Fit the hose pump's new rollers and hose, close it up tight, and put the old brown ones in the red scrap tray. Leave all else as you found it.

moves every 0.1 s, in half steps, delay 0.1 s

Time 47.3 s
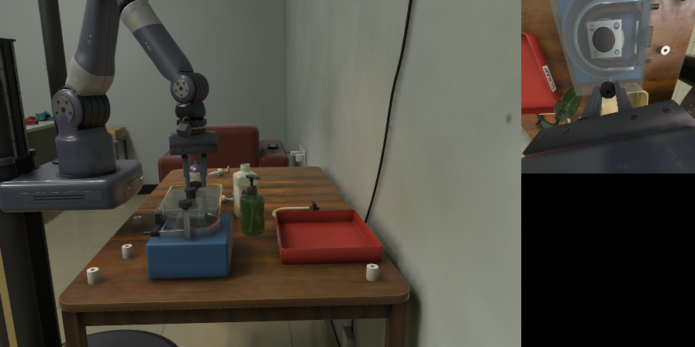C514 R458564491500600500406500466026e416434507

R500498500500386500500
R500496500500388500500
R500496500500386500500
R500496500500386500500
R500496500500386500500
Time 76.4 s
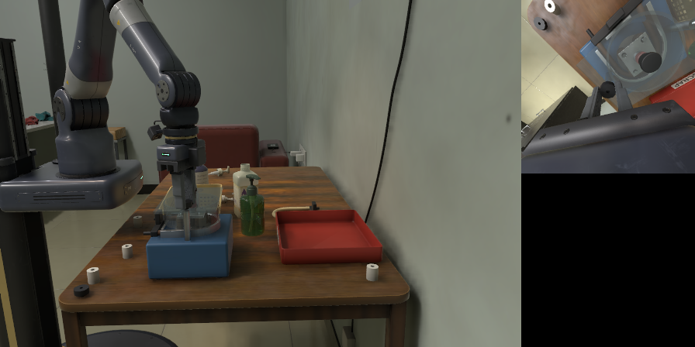C514 R458564453500600500537500593026e418440489

hold
R498500501500474500500
R498500501500426500500
R498500501501392502500
R498500501501384502500
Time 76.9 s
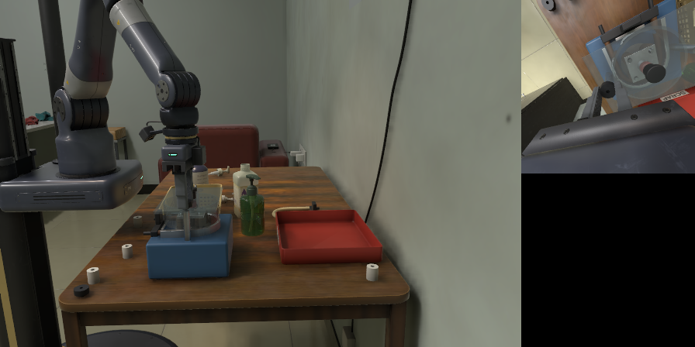C514 R458564453500600500503500600026e418440489

R498500501501382502500
R498500501501382502500
R498500501501382502500
R498500501501382502500
R497500499500382500500
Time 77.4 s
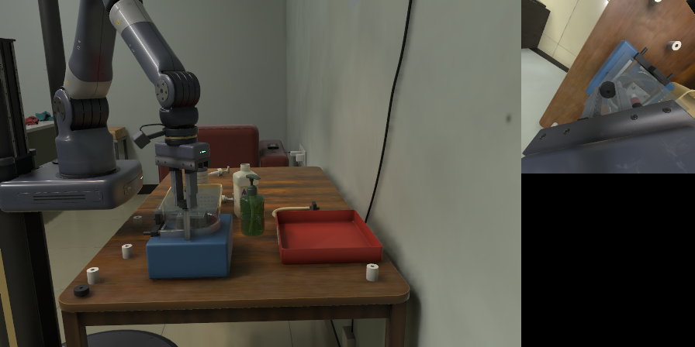C514 R458564453500600500412500548026e418440489

R497500499500380500500
R498500501500380500500
R498500501500380500500
R498500501500382500500
R498500501500382500500
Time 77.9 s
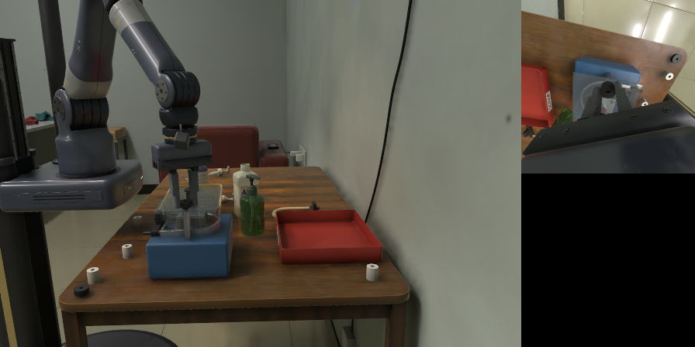C514 R458564453500600500418500443026e418440488

R498500501500380500500
R500500500500380500500
R500500500500380500500
R500500500500384500500
R498500501500384500500
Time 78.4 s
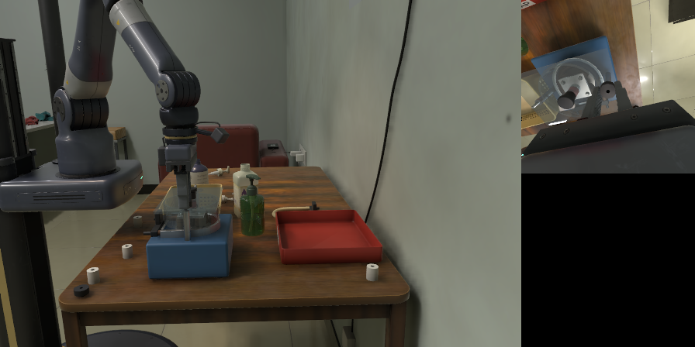C514 R458564453500600500514500401026e418440488

R498500501500380500500
R498500501500380500500
R498500501500380500500
R498500501500380500500
R498500501500382500500
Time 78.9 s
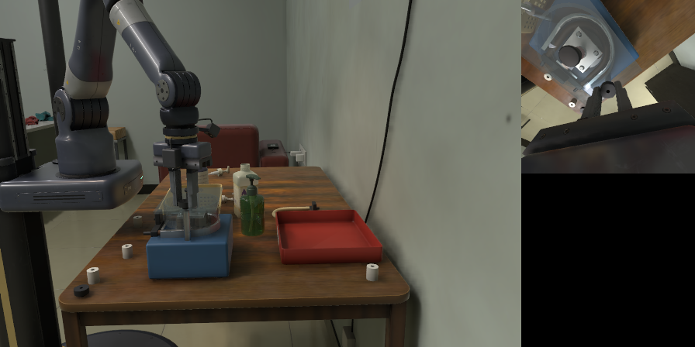C514 R458564453500600500595500468026e418440489

R498500501500382500500
R498500501500380500500
R498500501500408500500
R498500501500454500500
hold
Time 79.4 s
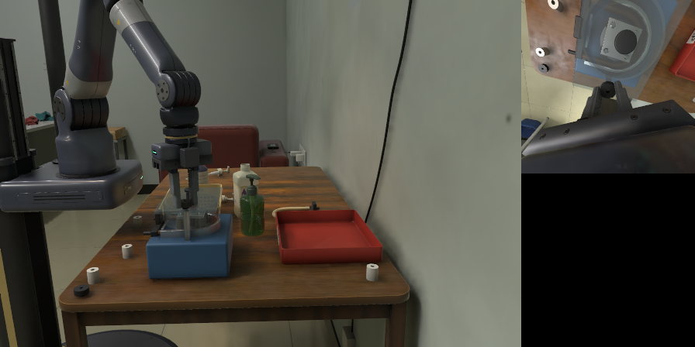C514 R458563453500600500581500559026e418440489

hold
R498500501500500500512
hold
hold
hold
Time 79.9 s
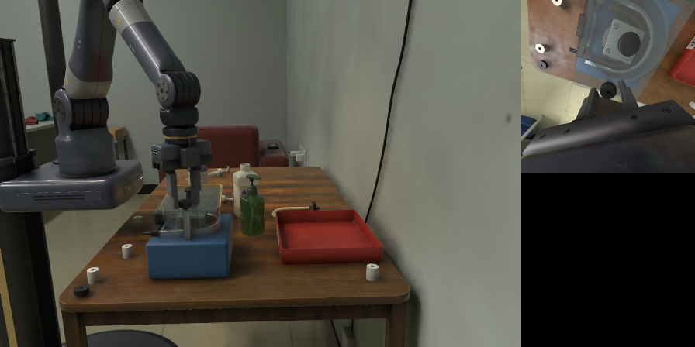C514 R458564453500600500580500561038e418440489

R500498500500508500500
R500498500500548500500
R500500500500590500500
R500500500500608500500
R498500501500612500500
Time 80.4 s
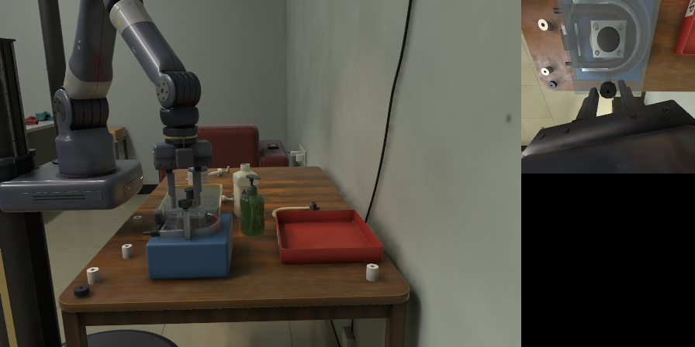C514 R458564453500600500598500521038e418440489

R498500501500616500500
R500498500500614500500
R500498500500614500500
R498500501500614500500
R498500501500614500500
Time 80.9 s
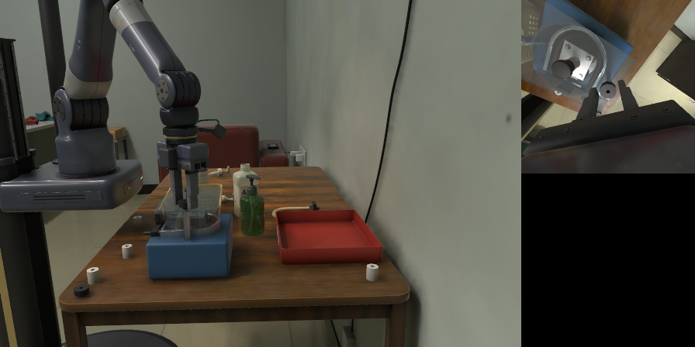C514 R458564453500600500566500425038e418440488

R500500500500612500500
R500500500500612500500
R498500501500614500500
R498498501500614500500
R500498500500612500500
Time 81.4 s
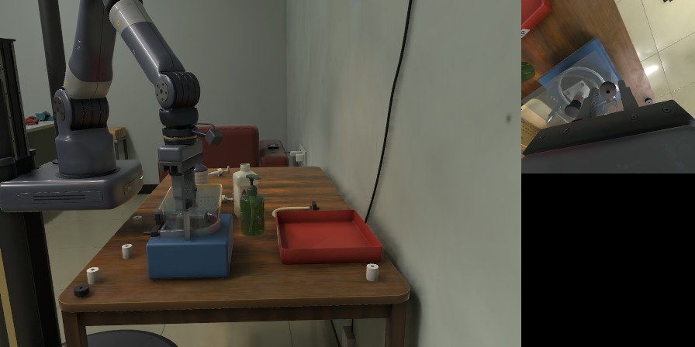C514 R458564453500600500457500410038e418440488

R500498500500614500500
R498500501500612500500
R498500501500612500500
R500500500500612500500
R500498500500616500500
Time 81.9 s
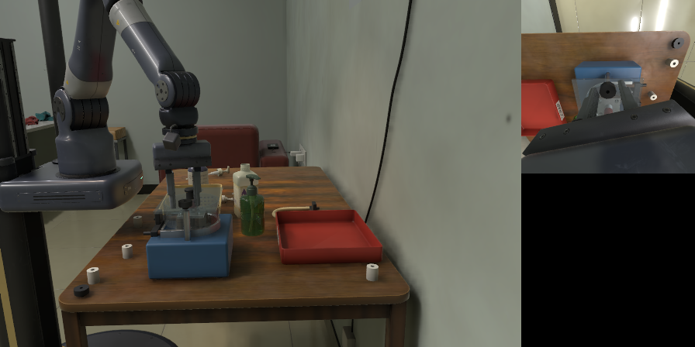C514 R458564453500600500402500482038e418440488

R498498501500614500500
R498500501500614500500
R498500501500612500500
R500500500500614500500
R500498500500612500500
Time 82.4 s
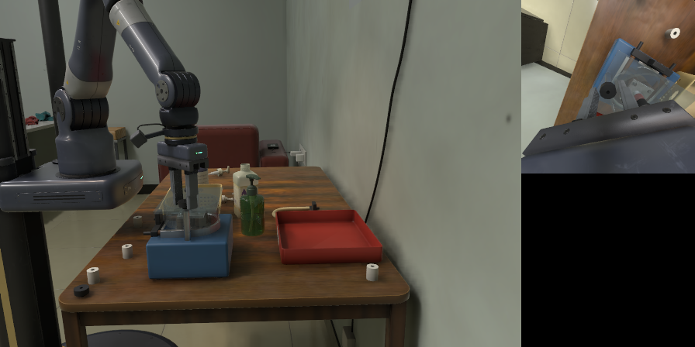C514 R458564453500600500436500577038e418440488

R500498500500614500500
R498500501500606500500
R498500501500568500500
R500500500500526500500
R500498500
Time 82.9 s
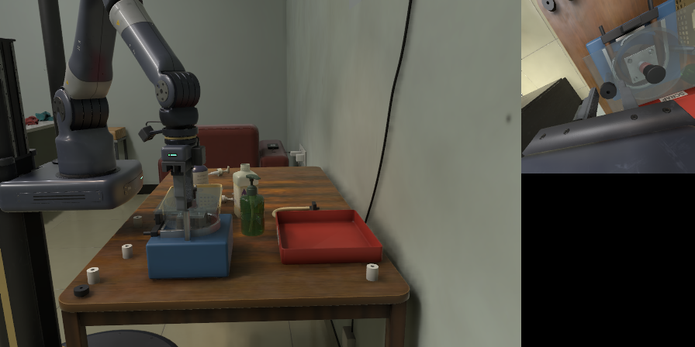C514 R458564453500600500514500599038e418440488

hold
R498500501500498500462
hold
hold
hold
hold
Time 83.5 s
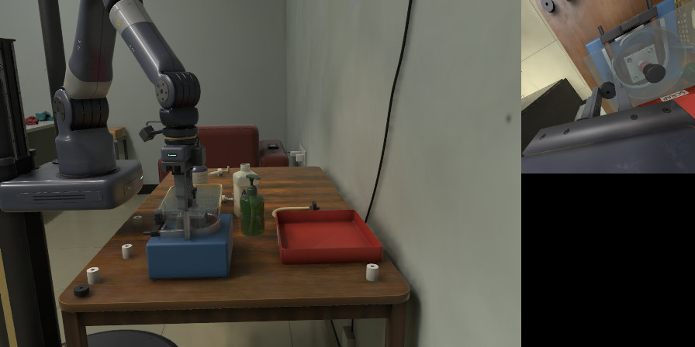C514 R458564453500600501514499599026e418441488

hold
R500498500500492500500
R500498500500454500500
R500498500500412500500
R500498500500390500500
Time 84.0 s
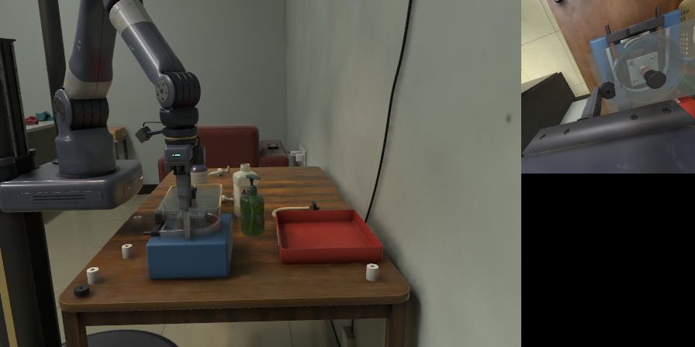C514 R458564453500600500490499599026e418441488

R500498500500388500500
R500496500500388500500
R500496500500386500500
R498496501500386500500
R498496501500386500500
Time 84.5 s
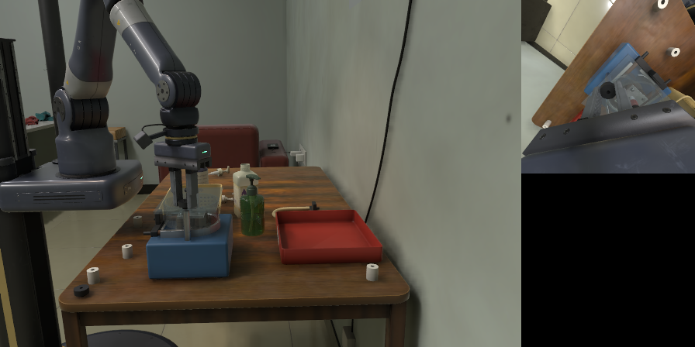C514 R458564452500600500409500541026e418441488

R498496501502388499500
R498496501502386499500
R498496501502386499500
R498496501502388499500
R498496501502386499500
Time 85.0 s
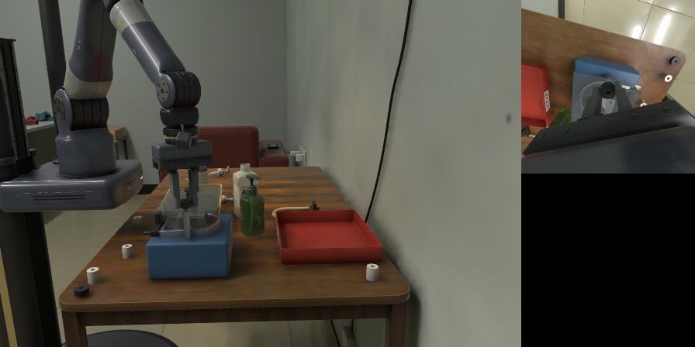C514 R458564452500600500420500441026e418440489

R498494501500386500500
R498494501500386500500
R498494501501388502500
R498494501501386502500
R498494501501384502500
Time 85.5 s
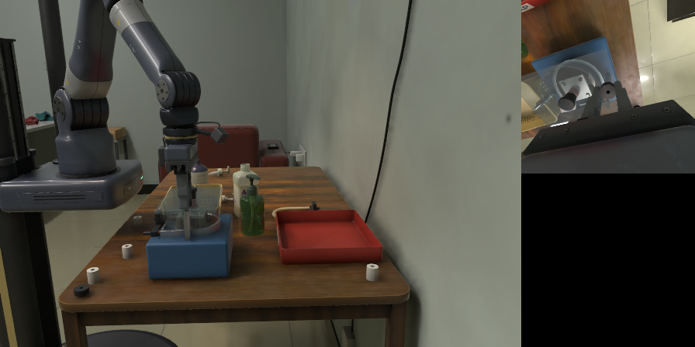C514 R458564453500600500512500401026e418440489

R497494499501386502500
R497494499500386500500
R497494499500386500500
R497494499500388500500
R497492499500386500500
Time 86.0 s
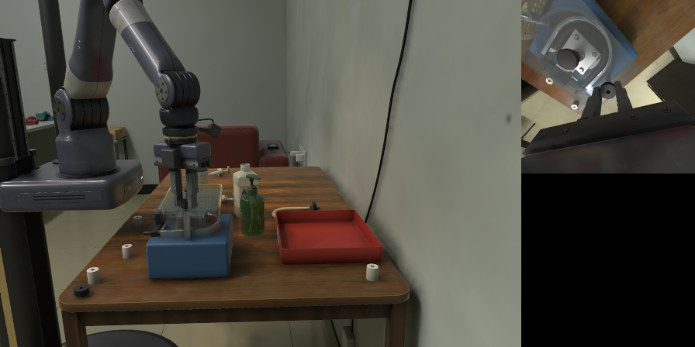C514 R458564453500600500592500462026e418440489

R497492499500386500500
R497492499500386500500
R499492498500394500500
R499492498500432500500
R500492500500476500500
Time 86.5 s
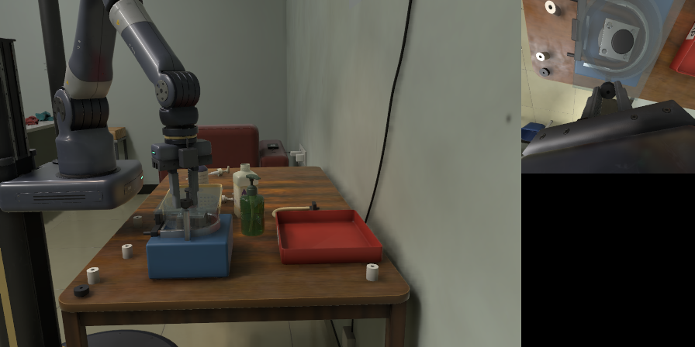C514 R458564453500600500583500556026e418440489

hold
hold
R499492498500500500512
hold
hold
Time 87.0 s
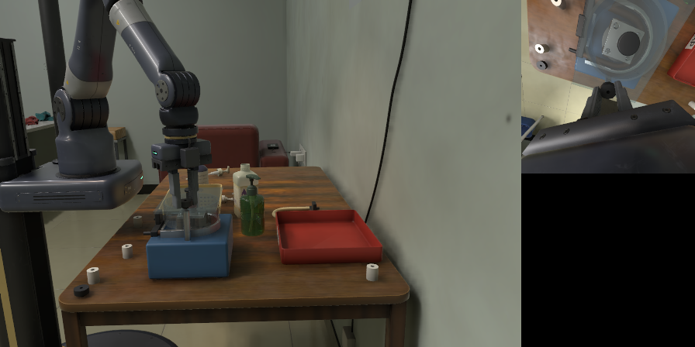C514 R458563452500600500580500560031e418440489

hold
R499502503500508500500
R499502503500548500500
R498500501500590500500
R498500501500610500500
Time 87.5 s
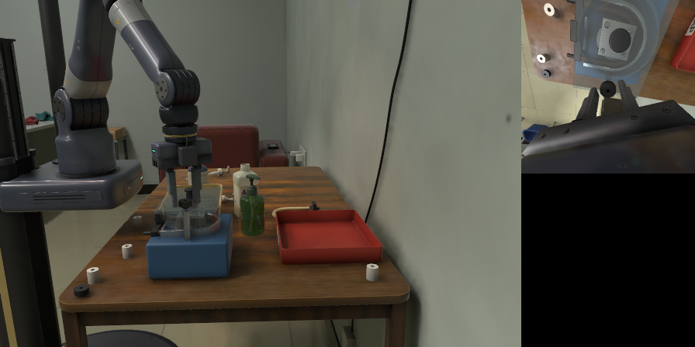C514 R458563453500600500595500530038e417440489

R498500501500612500500
R498500501501612502500
R498500501501614502500
R500500500500614500500
R500498500500614500500
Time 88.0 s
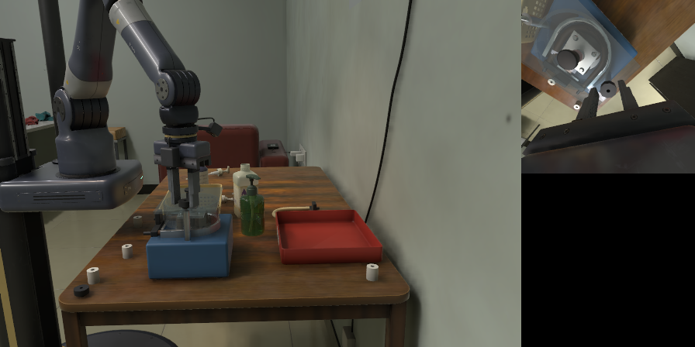C514 R458563453500600500580500440038e417440489

R498498501500612500500
R498500501500614500500
R500500500500614500500
R500500500500614500500
R500500500500612500500
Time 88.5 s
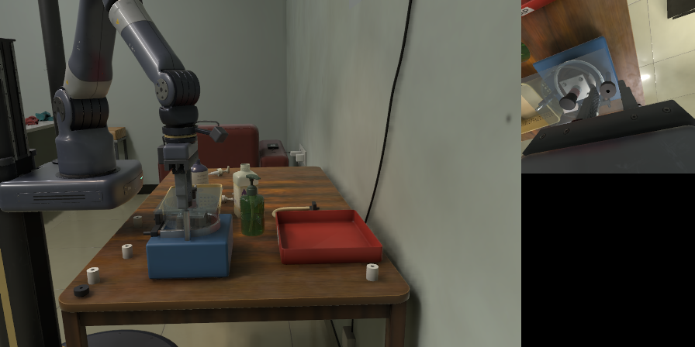C514 R458563452500600500488500401038e417440489

R498500501500614500500
R498500501500614500500
R498498501500614500500
R500498500500612500500
R500500500500614500500
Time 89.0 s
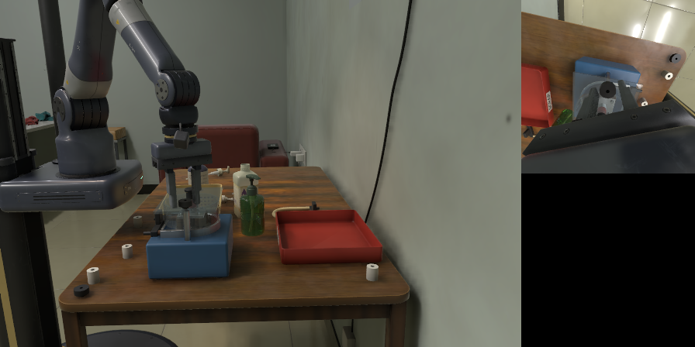C514 R458563453500600500408500462038e417440489

R498500501500616500500
R498500501500612500500
R500500500500612500500
R500500500500612500500
R498500501500614500500
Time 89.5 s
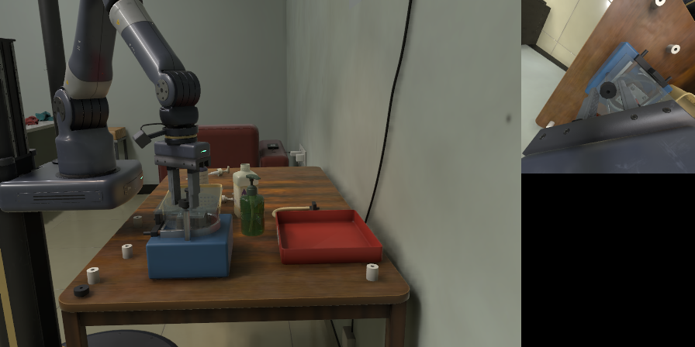C514 R458563452500600500421500562038e418440489

R498500501500614500500
R500500500500612500500
R500498500500606500500
R500498500500568500500
R498498501500526500500
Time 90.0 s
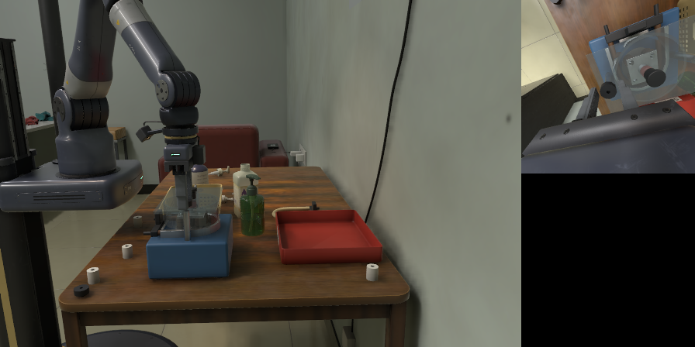C514 R458563453500600501509499600038e418440488

R498500501
hold
R500500500498500501462
hold
hold
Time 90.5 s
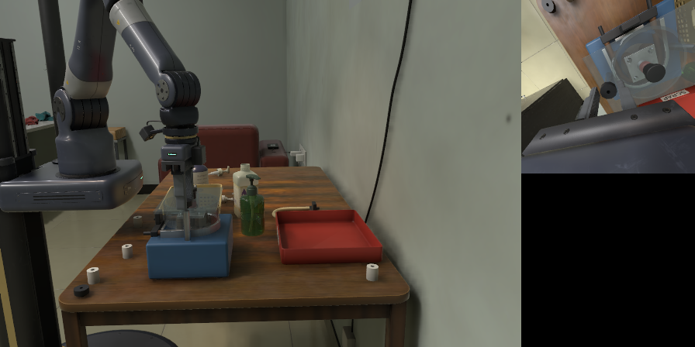C514 R458563453499600500514500599026e418440489

hold
R498498501500492500500
R498498501500452500500
R498498501502410499500
R498498501502392499500
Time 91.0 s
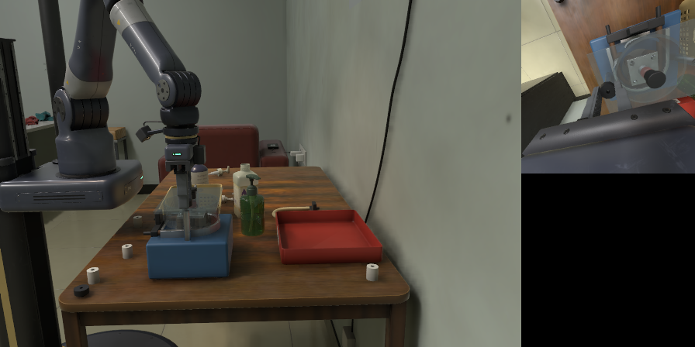C514 R458563453500600500480500598026e418440489

R498498501502388499500
R498498501502388499500
R498498501502386499500
R498498501503386501500
R498496501501386502500
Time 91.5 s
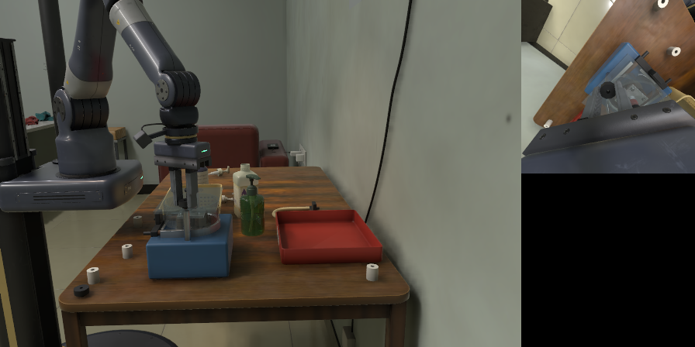C514 R458563453500600500405500532026e418440489

R498496501501386502500
R498496501501386502500
R498496501501386502500
R498496501501386502500
R498496501501386502500
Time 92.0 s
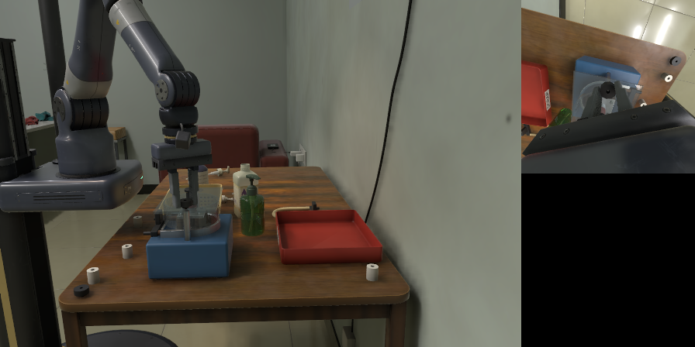C514 R458563453501600500419500441026e417440489

R498496501500384500500
R498496501498386501500
R498494501498388501500
R498494501500386500500
R498494501500388500500
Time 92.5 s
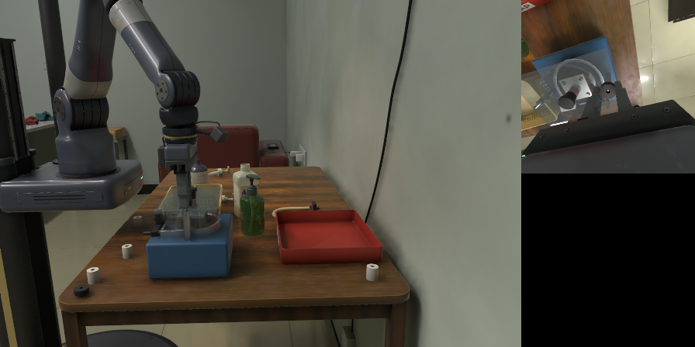C514 R458563453500600501522501402026e418440489

R498494501498386501500
R498494501500386500500
R498494501500386500500
R498494501499388498500
R498494501500386500500
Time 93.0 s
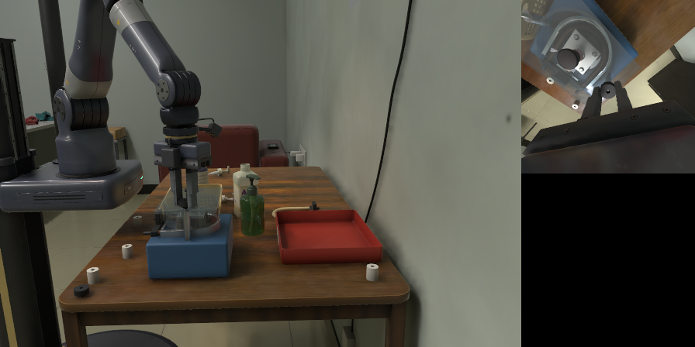C514 R458563453500600500592500461026e418440489

R498494501500386500500
R498492501500386500500
R498492501500392500500
R498492501500434500500
R498492501500478500500
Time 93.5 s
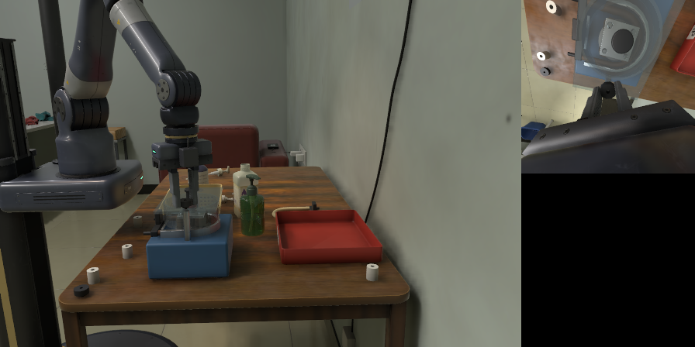C514 R458563453500600500582500557026e418440489

hold
hold
R498492501500500500512
hold
hold
R498500501
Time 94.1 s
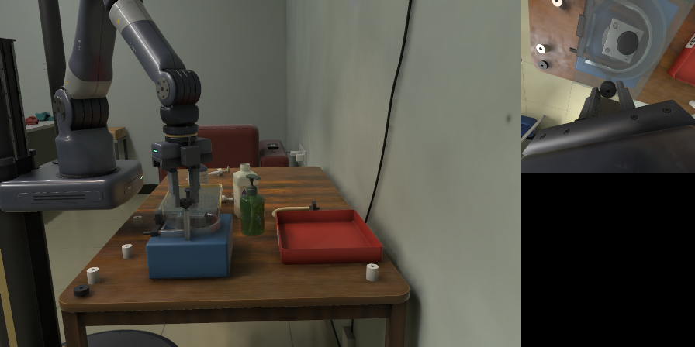C514 R458562453500600500580500560036e417440489

R500502500500526500500
R500502500500570500500
R498500501500602500500
R498500501500612500500
R498500501500612500500
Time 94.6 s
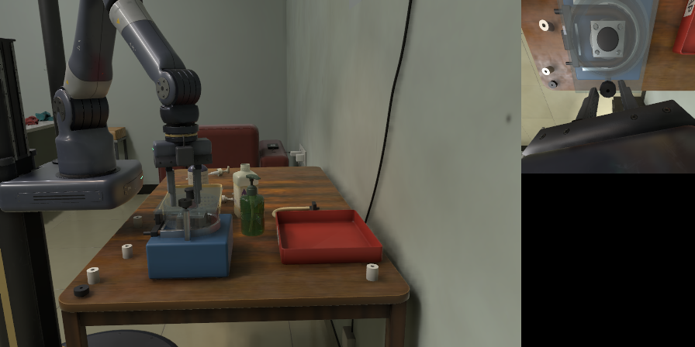C514 R458562453500600500600500509038e417440489

R498500501500614500500
R498500501500614500500
R500500500500614500500
R500500500500612500500
R500500500500612500500
